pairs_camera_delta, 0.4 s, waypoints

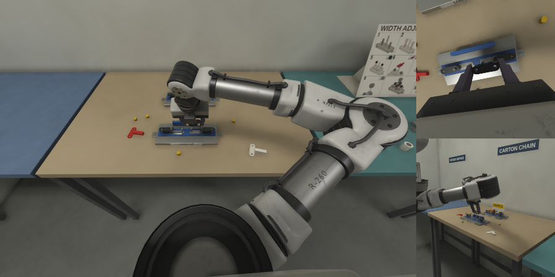R -54 -61 590, 0 33 94, 100 0 -1, 56. Camera 505, 0 -62 -78

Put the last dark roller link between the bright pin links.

position x=-30 y=+4 z=+16 rotation rx=+0.2 ry=-1.2 rz=-0.7 grip=-10
